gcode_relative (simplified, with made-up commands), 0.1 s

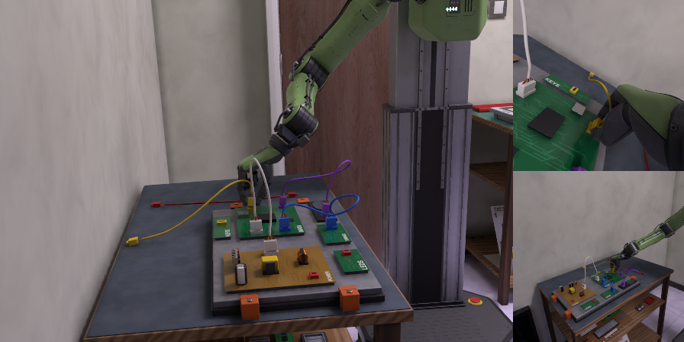R 385 -593 837, 11 -13 -99, 4 -99 13, 4, tips 15 35 123, 16 62 125, 7 45 62, -10 43 55. Base. Camera 1671 -613 1271, -96 3 -27, 4 100 -5

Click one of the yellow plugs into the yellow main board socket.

G91 G1 X0.1 Y0.0 Z0.4 A0.0 B0.6 C-0.2 S0.0
